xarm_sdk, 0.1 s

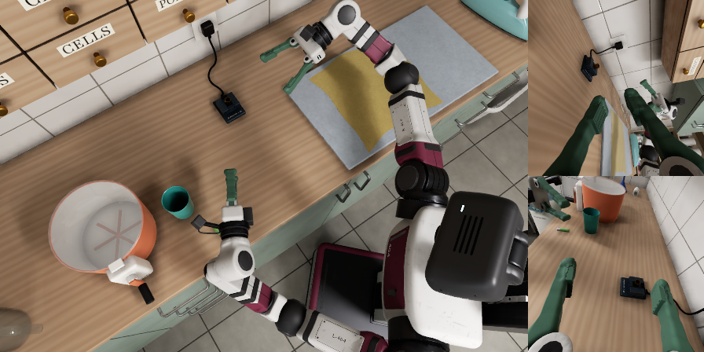R 477 -413 213, 66 60 -45, 67 -75 -1, 100. L 535 -131 152, 29 -95 -10, 3 -10 99, 25. Camera 391 148 960, 8 -35 -93, -98 -20 -1
right.set_servo_cartesian([477.1, -412.9, 213.1, -178.6, -63.3, 40.5])
right.set_gripper_position(850)
left.set_servo_cartesian([535.3, -130.5, 152.4, 95.9, -0.2, 16.8])
left.set_gripper_position(210)

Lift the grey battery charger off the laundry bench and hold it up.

right.set_servo_cartesian([505.5, -392.4, 182.5, -170.8, -59.0, 34.6])
left.set_servo_cartesian([535.5, -129.9, 152.3, 95.8, -0.2, 16.7])
